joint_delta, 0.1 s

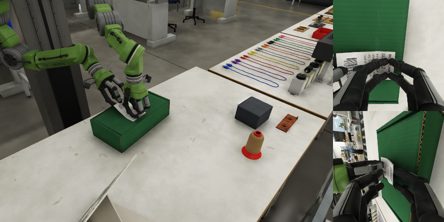R joints -28 -40 49 94 134 64 17, 513 -76 122, 82 0 -57, -57 0 -82, 20, tips 19 -18 147, 18 18 147, -18 19 147, -18 -19 147. L joints -28 40 28 26 36 -113 -115, 601 -77 97, 2 0 -100, 100 0 2, 0, tips 19 7 143, 18 -7 143, -18 -7 143, -18 7 143. Torso joints 786. Base. Camera 1122 -613 663, -46 66 -60, 81 59 3

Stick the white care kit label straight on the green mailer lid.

R497494500506499502501499t500500500i500500500m500498499r500500500 L501504480494497516491510t500506503i500494503m500494503r500506503 T499 B500500500
